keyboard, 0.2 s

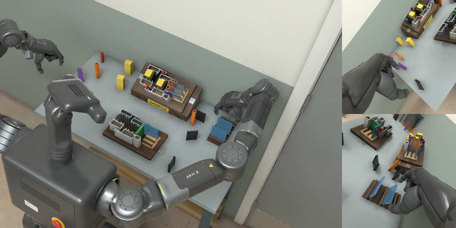R 291 1179 942, 0 100 0, -86 0 50, 45, tips 15 6 125, 15 88 125, 6 44 74, -10 40 66, -21 39 60. L -379 1085 1073, 0 100 0, -82 0 -57, 41, tips 15 -9 125, 15 -85 126, 6 -44 75, -9 -40 65, -21 -39 60. Base. Camera 1277, 5 78 62, 100 -7 0

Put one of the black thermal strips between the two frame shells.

R> r9 z5 thumb 0 -4 0 index 0 4 0 L> d1 f7
